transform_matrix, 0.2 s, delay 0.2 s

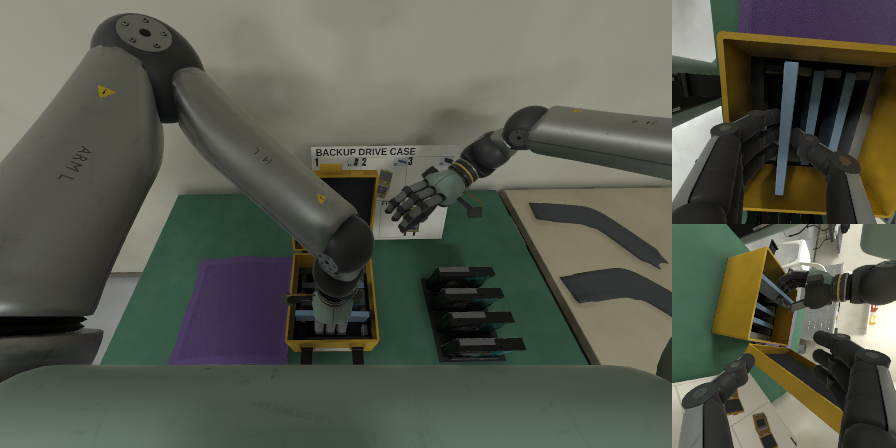R 445 -151 1057, -44 76 -49, -25 42 87, 67, tips 0 -43 145, 23 42 147, 0 41 147, -23 41 147. L 276 13 930, -1 8 -100, 100 1 -1, 7, tips 0 14 144, 23 -11 146, 0 -11 146, -23 -11 146. Base. Head 0 55. Camera 127 -3 1504, 57 0 -82, 0 -100 0
right matrix: -0.864 -0.250 -0.437 0.445 -0.503 0.417 0.757 -0.151 -0.007 0.874 -0.486 1.057; gripper: 0.067; thumb: 0.000 -0.043 0.145; index: 0.023 0.042 0.147; middle: 0.000 0.041 0.147; ring: -0.023 0.041 0.147
left matrix: -0.005 1.000 -0.011 0.276 0.997 0.006 0.079 0.013 0.079 -0.011 -0.997 0.930; gripper: 0.007; thumb: 0.000 0.014 0.144; index: 0.023 -0.011 0.146; middle: 0.000 -0.011 0.146; ring: -0.023 -0.011 0.146
base: 0.000 0.000 0.000
head: 0.001 0.960

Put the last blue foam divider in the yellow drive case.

right middle: 0.000 0.041 0.146
left matrix: -0.015 0.998 -0.057 0.278 0.999 0.018 0.050 0.012 0.051 -0.056 -0.997 0.918; gripper: 0.000; thumb: 0.000 0.004 0.140; index: 0.023 -0.007 0.144; middle: 0.000 -0.006 0.144; ring: -0.023 -0.006 0.143
